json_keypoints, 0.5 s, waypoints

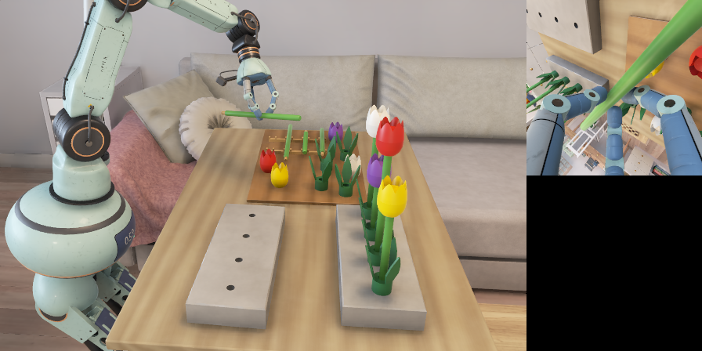R 419 122 219, 25 -56 -79, 50 77 -38, 17, tips 0 -17 147, 14 9 146, -13 8 146. Base. Camera 533 -1145 665, -8 89 -45, 100 8 -1
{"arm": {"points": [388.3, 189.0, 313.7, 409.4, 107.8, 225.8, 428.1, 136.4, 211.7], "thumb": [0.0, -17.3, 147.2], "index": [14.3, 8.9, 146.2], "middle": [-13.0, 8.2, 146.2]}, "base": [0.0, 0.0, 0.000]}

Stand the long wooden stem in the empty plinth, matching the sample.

{"arm": {"points": [382.4, 81.0, 320.2, 413.9, -7.2, 244.3, 412.6, 8.4, 228.8], "thumb": [0.0, -12.3, 145.3], "index": [12.9, 5.2, 145.1], "middle": [-12.9, 5.5, 145.7]}, "base": [-0.1, 0.1, 0.000]}
